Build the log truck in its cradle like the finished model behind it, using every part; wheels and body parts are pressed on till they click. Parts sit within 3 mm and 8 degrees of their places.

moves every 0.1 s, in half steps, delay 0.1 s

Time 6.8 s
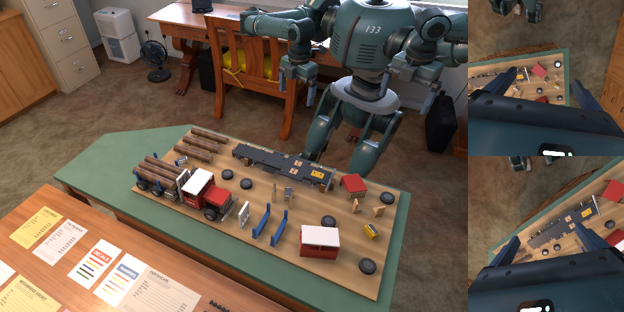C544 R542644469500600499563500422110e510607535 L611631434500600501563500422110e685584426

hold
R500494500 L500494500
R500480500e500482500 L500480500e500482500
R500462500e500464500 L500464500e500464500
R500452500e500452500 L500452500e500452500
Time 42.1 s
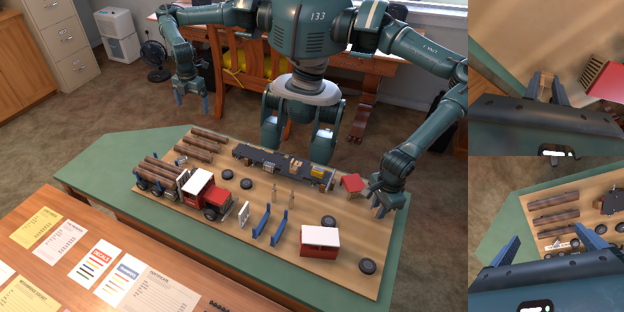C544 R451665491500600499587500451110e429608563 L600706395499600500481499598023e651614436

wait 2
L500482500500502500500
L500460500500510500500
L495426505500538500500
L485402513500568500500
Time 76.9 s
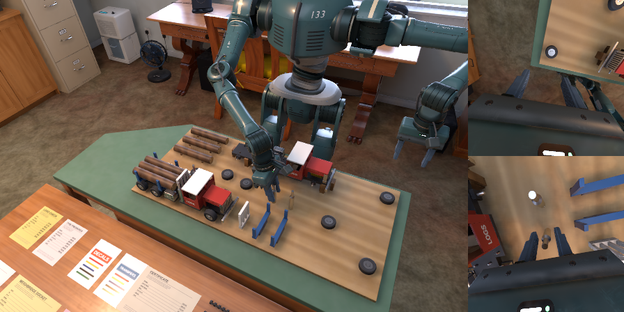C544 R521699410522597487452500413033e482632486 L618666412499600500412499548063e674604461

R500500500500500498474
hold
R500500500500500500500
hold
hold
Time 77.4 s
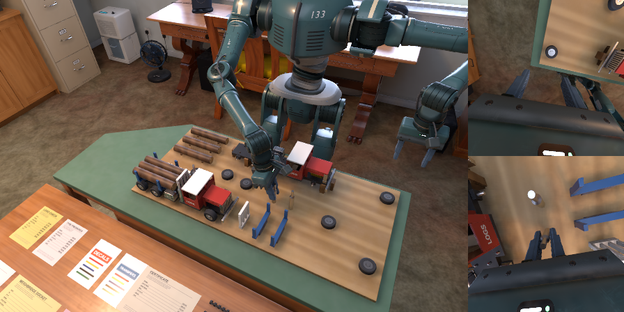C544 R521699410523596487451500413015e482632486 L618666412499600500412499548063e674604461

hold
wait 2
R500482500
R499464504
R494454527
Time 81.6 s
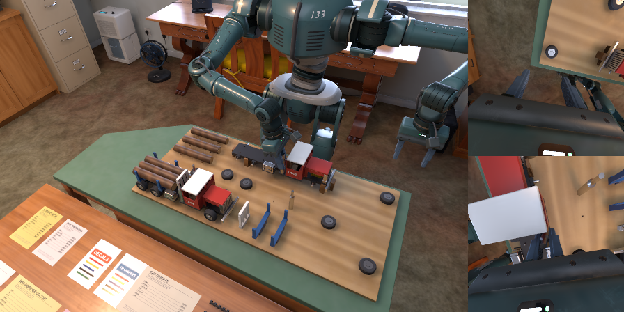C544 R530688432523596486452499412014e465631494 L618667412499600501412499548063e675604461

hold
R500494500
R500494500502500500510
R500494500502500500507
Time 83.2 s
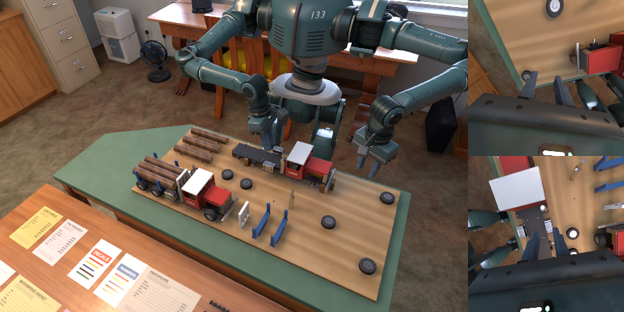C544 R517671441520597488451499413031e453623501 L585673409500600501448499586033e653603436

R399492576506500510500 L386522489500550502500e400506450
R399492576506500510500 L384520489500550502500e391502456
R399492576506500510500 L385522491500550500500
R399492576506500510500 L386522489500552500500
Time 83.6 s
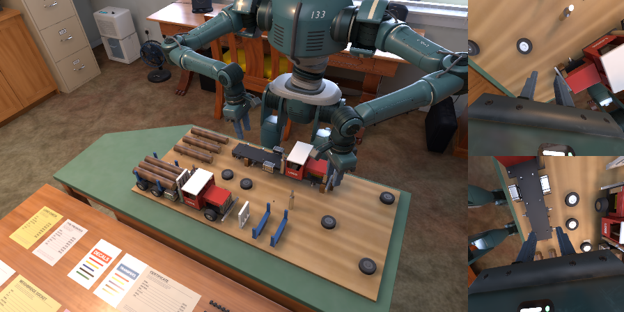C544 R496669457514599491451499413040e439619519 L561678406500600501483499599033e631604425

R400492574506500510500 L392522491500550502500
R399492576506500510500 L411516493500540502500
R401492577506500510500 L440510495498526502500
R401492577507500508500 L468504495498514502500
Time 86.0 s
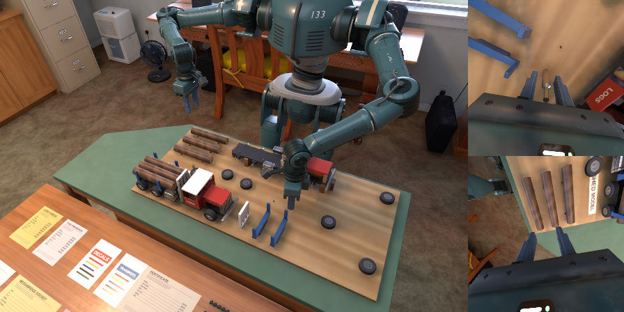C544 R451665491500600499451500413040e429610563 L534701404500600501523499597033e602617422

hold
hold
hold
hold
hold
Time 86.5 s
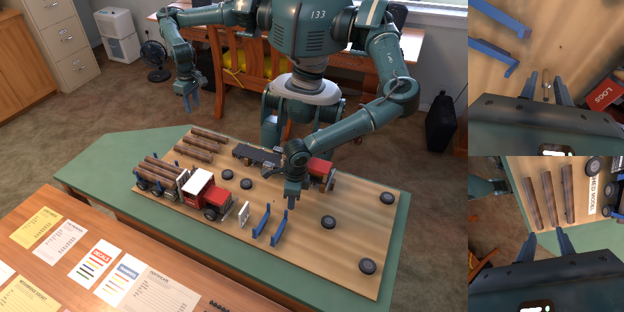C544 R451665491500600499451500413040e429610563 L534700404500600501523499597028e602617422

hold
hold
hold
hold
L500484500
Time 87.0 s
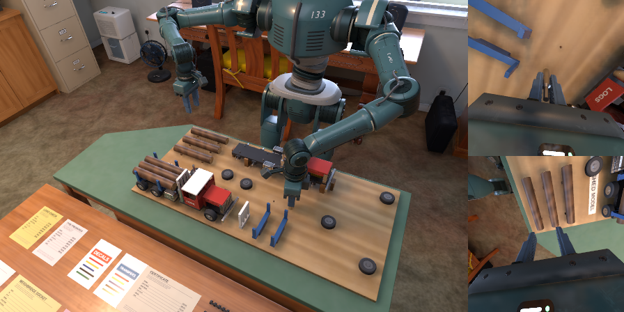C544 R451665491500600499451500413040e429610563 L534700404500600501523499597013e602617422

L496464501500502500500
L478436507500504500500
L457418517500508500500
L432416538500510500500
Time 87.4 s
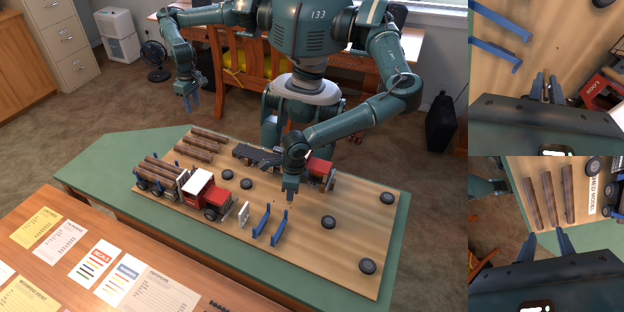C544 R451665491500600500451500413040e429610563 L531691405499600501525499597013e602614422

L422430559500512500500
L426452586500512500500e443472508
L446474605500512500500
L489490614500514500500
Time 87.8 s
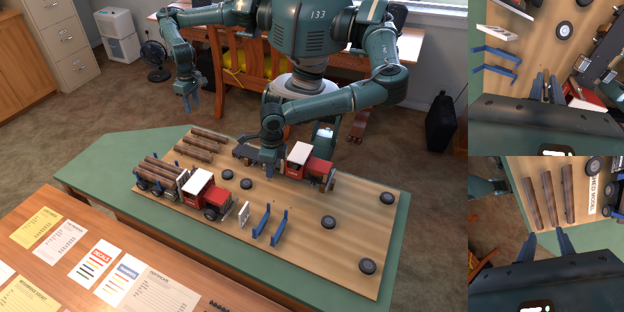C544 R451666491500600500451500413040e429610563 L516678419500600501533499594013e591607422

L533498612502514500500
R502500500 L572502600502512500500
L593506588502512498500
L597518579500512498500
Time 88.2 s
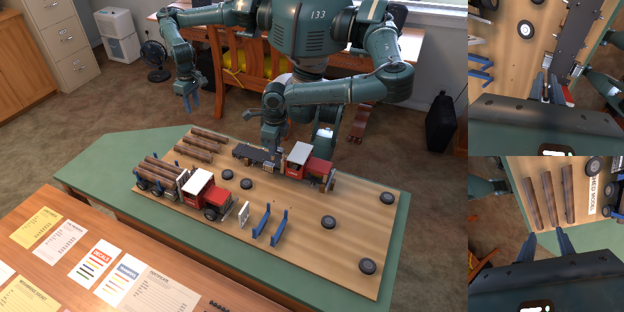C544 R451666491500600499451500413040e429610563 L525677442499600501542499591013e594605422

L587534568500512500500
L558538541
L530534513502502498500e516508500
L511522496e504506501
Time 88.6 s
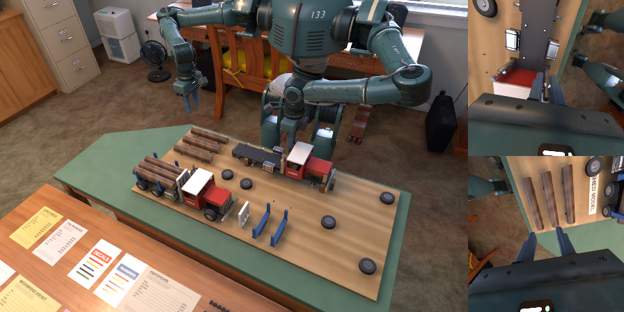C544 R451665491500600499451500413040e429610563 L540683453499600501548499588013e605608421

L503512497e502504500
hold
hold
hold
L500504500
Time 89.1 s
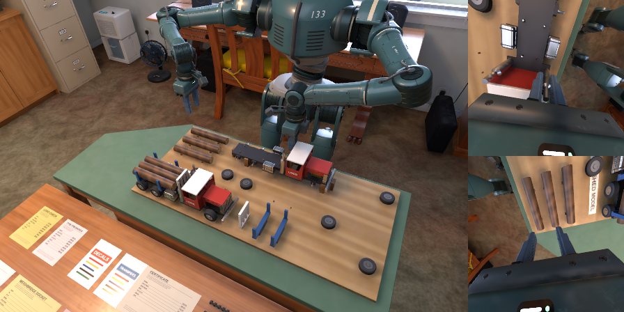C544 R451666491500600499451500413040e429610563 L541686453500600502548499588013e605609421

L500506502
L500510502
L502512500
L502514498
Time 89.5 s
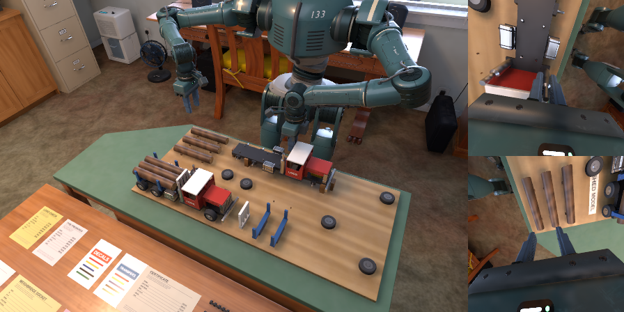C544 R451666491500600500451500413040e429610563 L541687453500600502548498588013e605609421

L500514500
L500510500
hold
hold
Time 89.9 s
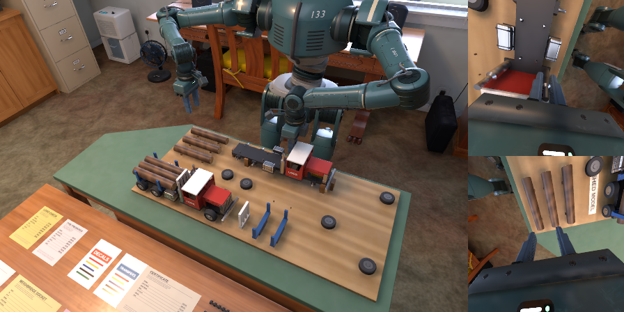C544 R451666491500600499451500413040e429610563 L541689453500600501548499588013e605611421

L502522500500500500500
L502536500
L502538500
hold
hold
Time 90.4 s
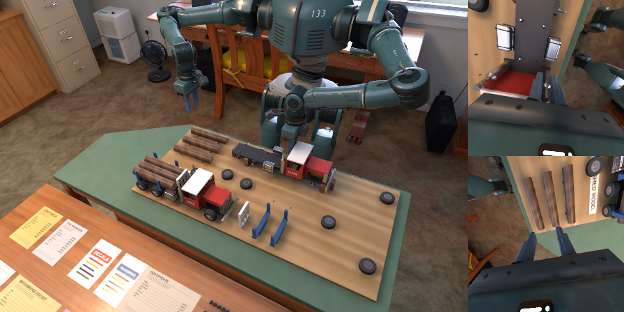C544 R451665492500600499451499413040e429610563 L541689453499600500548500588014e605611421

hold
L502514498
L502498498
L502494498
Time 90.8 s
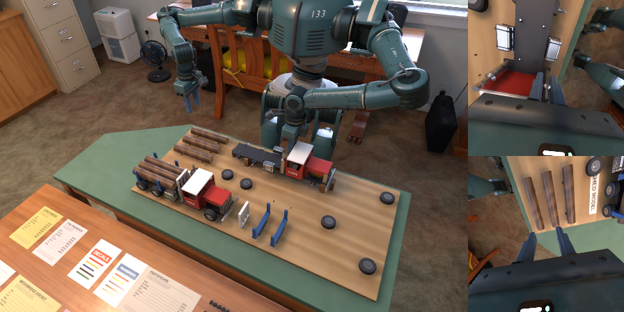C544 R451666491500600499451499413040e429610563 L540690453499600501548500588013e605611421

hold
hold
hold
L500494500498500500510
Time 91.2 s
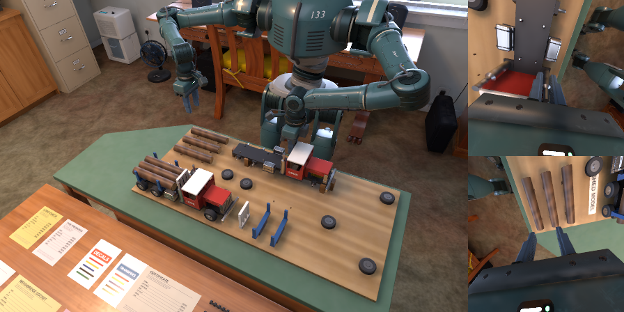C544 R451665491500600499451500413040e429610563 L541690453500600502548499588013e605611421

L500494500498500500507
hold
hold
L500498500
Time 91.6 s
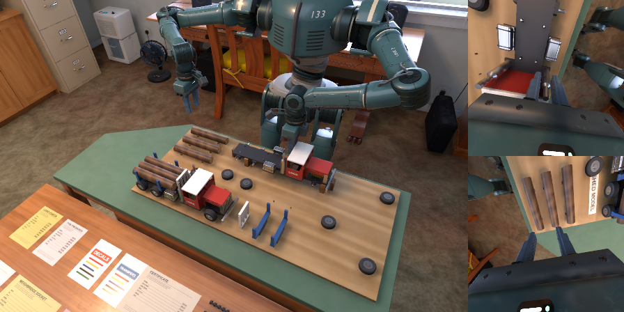C544 R451665491500600499451500413040e429610563 L541689453500600501548499588020e605611421

L500484500
L500466500
L500446500
L498432498
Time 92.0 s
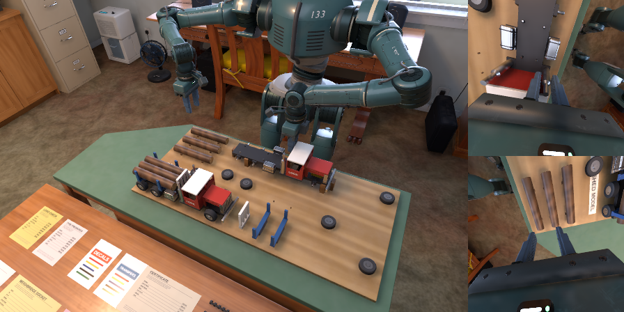C544 R451666491500600499451500413040e429610563 L541685453500600501548499588020e606609421

L495424493502494500500
L487426483502484502505e510460500
L466448452503464505500e502470500
L442472420502446509500
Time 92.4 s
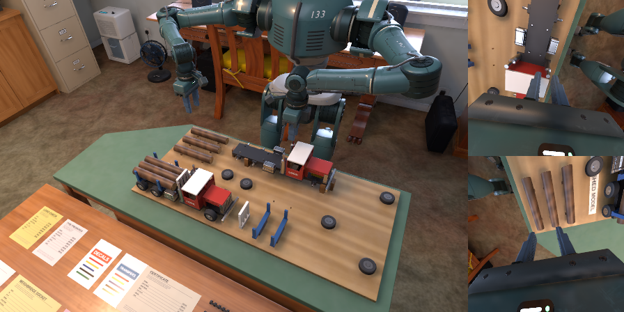C544 R451666491500600499451500413040e429610563 L539670451499600502544499590023e608601421

L427490402502438511500
L426500400502436511500
L426500400500436510500
L426502400497436512500
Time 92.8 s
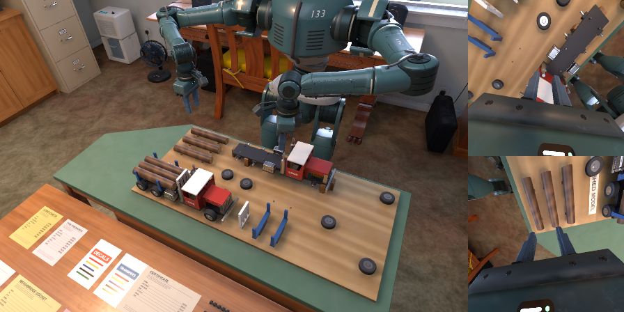C544 R451666491500600500451500413040e429610563 L526666433492600502503499600025e604600421

L425502402495436511500
L424502399495434511500
L425510402494434511500
L430524407492436510500
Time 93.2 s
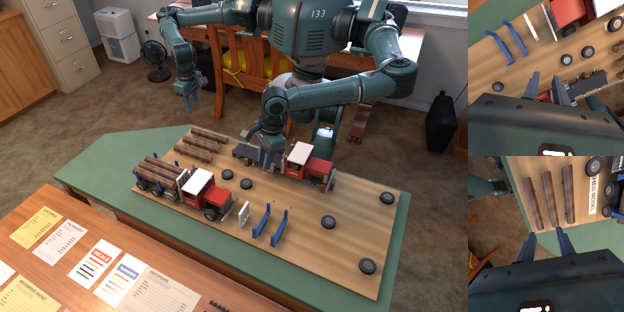C544 R451666491500600500451500413040e429610563 L511666412486599495458499591025e592603422

L441556424492436508500
L457584444490438508500
L476586470490450506500
L490564488493466505500
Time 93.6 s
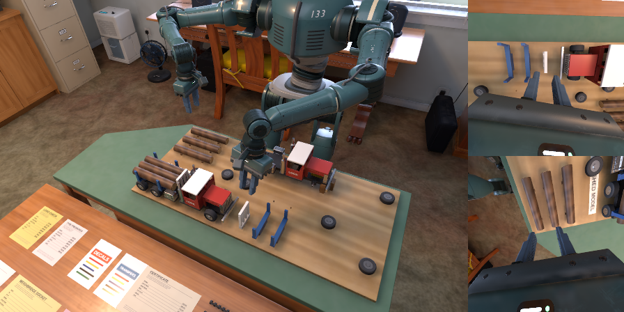C544 R451666491500600499451500413040e429610563 L499677396485598484422499562025e577609427

L497536497496482501500
L498516500
hold
hold
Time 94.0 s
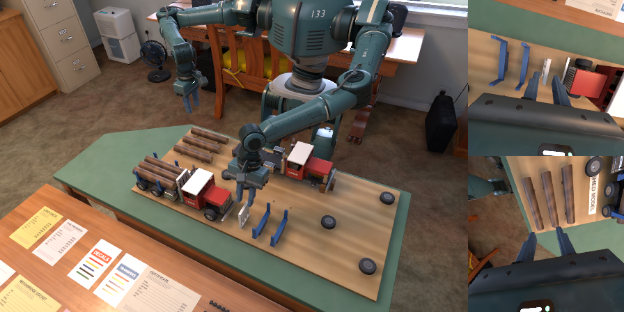C544 R451666491500600499451500413040e429610563 L497686394487597478413499549025e573614429

hold
L498510498
L497522495
L493540492
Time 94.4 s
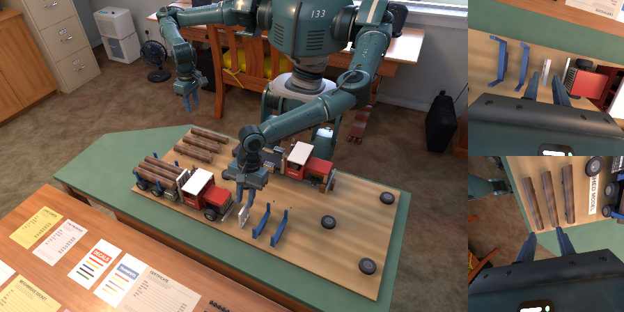C544 R451666491500600499451500413040e429610563 L497687394487597478413499549025e573614429

L494548489
L496540491
L497524493500498502500
hold
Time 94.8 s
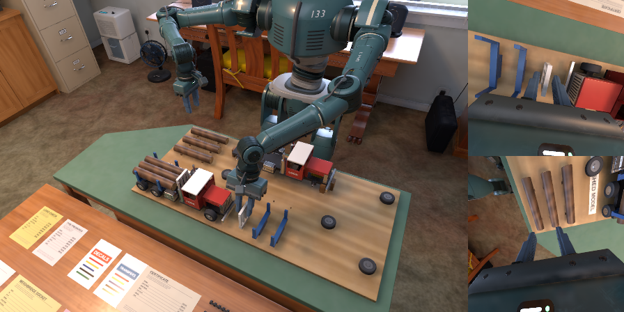C544 R451666491500600500451500413040e429610563 L496695392487597478413499549025e569620432

hold
hold
L500500500500500500474
hold
hold
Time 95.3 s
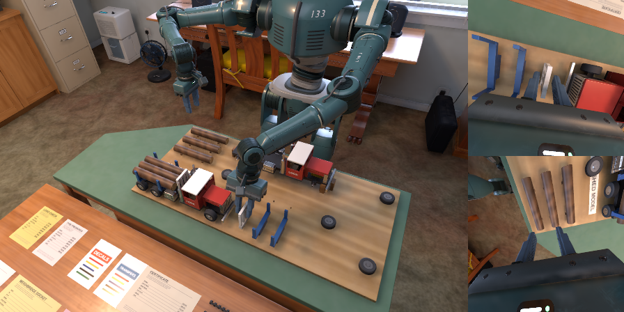C544 R451666491500600499451500413040e429610563 L496696392487597478412499548022e569620433

hold
hold
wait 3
L500484500
L500462502
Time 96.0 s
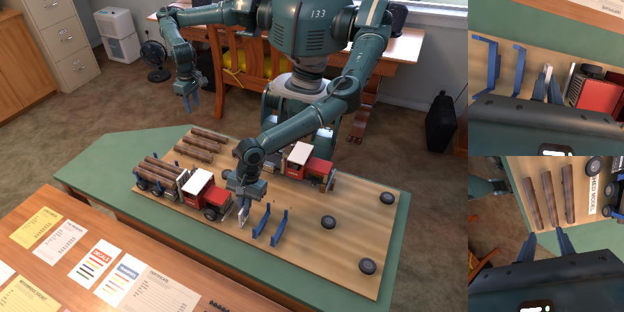C544 R451666491500600499451500413040e429610563 L496696392487597478412499548007e569620433

L500432510
L501414523e524442476
L513418552
L527436582500500498500
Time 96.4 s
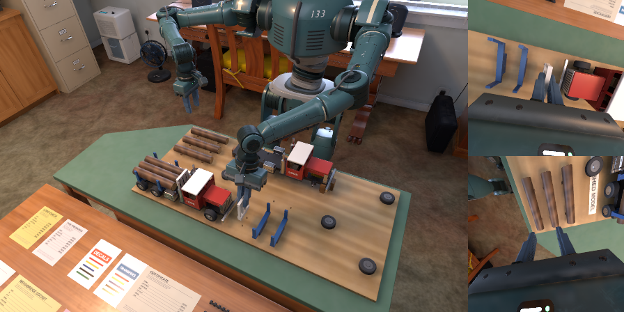C544 R451666491500600500451500413040e429610563 L496684394486597478413499548007e572613429

L540466599
L549488605
L559500605
L568502601
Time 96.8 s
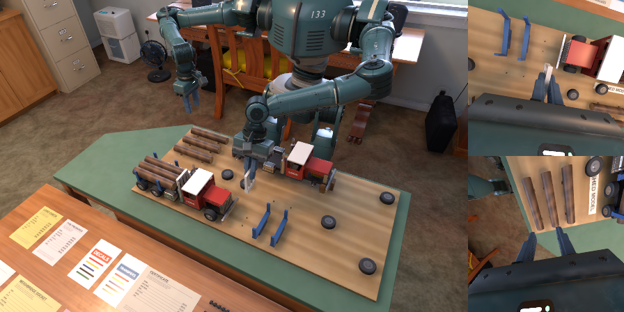C544 R451666491500600499451500413040e429610563 L503675413487597478413499549007e583604424

L578502593
L583504588e551490491
Re500496500 L584508584e548492494
L581516579e540500494
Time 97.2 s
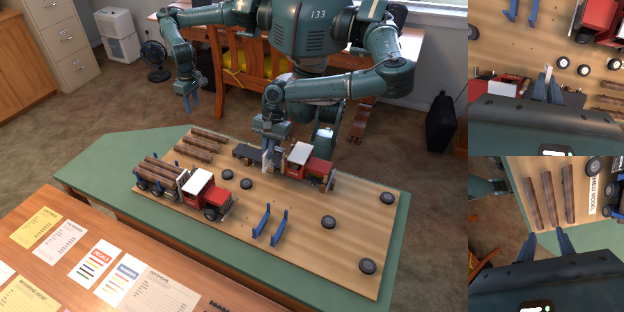C544 R451666491500600499451500413040e429610563 L519675433487597478413499549007e595602422

L557526556
L530534531
L510528512
L501514504
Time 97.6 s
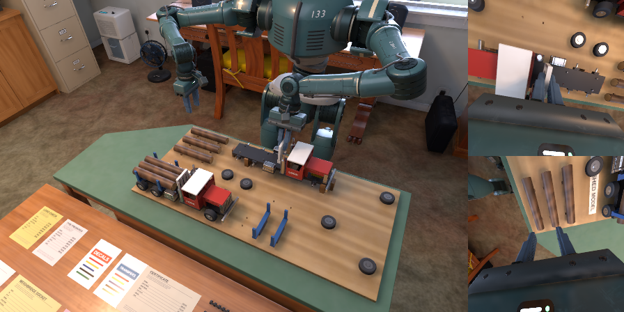C544 R451666491500600499451500413040e429609563 L531679445487597478413499548007e600604421

hold
L500502500
hold
hold
hold
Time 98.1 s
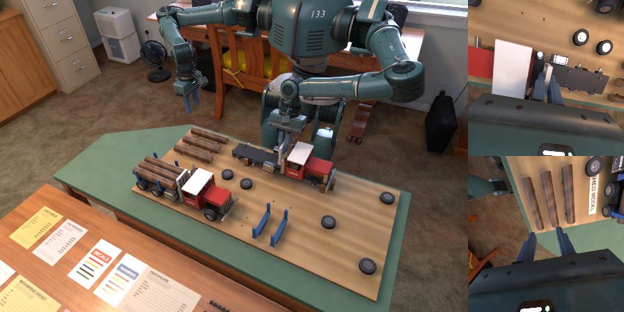C544 R451666491500600499451500413040e429609563 L531681446488597479413499548007e600605421

L500502498
L500506498
L502510500
L502512502
L500514502
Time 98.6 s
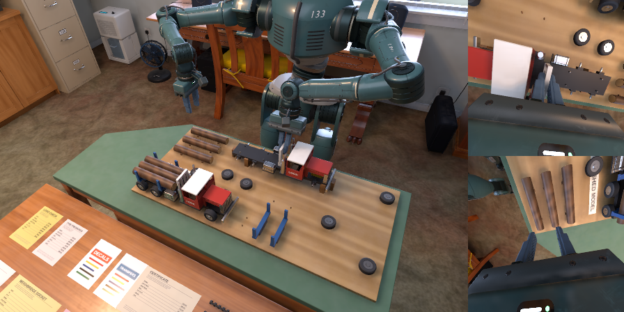C544 R451666491500600499451500413040e429609563 L531683445488597479413500548007e600605421

L498516500
hold
L500506500
hold
hold
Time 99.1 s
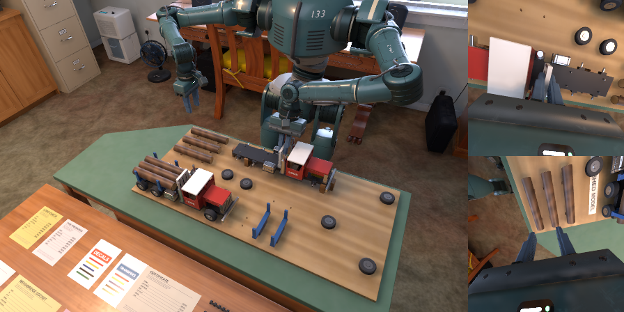C544 R451666491500600499451500413040e429609563 L531684446488597479413500548007e599607421

L500520500
L500534500
L500538500
hold
hold
